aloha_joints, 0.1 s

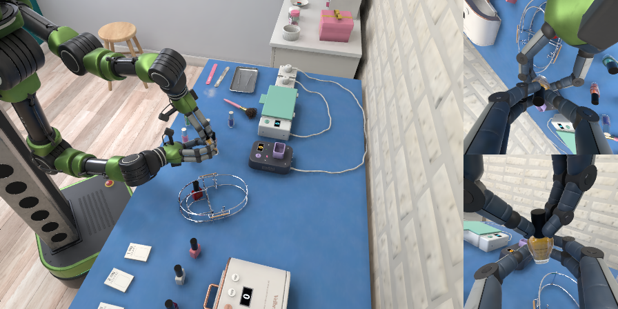R joints 52 -15 124 74 -71 4, 483 -467 913, 92 -39 10, -40 -85 35, 25, tips 0 -22 144, 12 22 147, -12 19 146. L joints -62 68 39 -19 -109 -27, 474 -446 954, 27 -48 -84, 6 87 -48, 5, tips 0 13 144, 12 -9 146, -12 -10 146. Torso joints 473. Camera 199 -1066 1609, 34 57 -74, 86 -51 0
[-1.084, 1.192, 0.675, -0.330, -1.908, -0.480, 0.04, 0.000, 0.013, 0.144, 0.012, -0.009, 0.146, -0.012, -0.010, 0.146, 0.911, -0.263, 2.161, 1.285, -1.243, 0.063, 0.20, 0.000, -0.022, 0.144, 0.012, 0.022, 0.147, -0.012, 0.019, 0.146, 0.473]

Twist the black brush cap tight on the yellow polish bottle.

[-1.135, 1.056, 0.903, -0.670, -1.725, -1.078, 0.00, 0.000, -0.011, 0.131, 0.012, 0.009, 0.137, -0.012, 0.010, 0.136, 0.910, -0.265, 2.161, 1.285, -1.243, 0.056, 0.09, 0.000, 0.002, 0.134, 0.012, -0.002, 0.138, -0.012, -0.002, 0.138, 0.473]
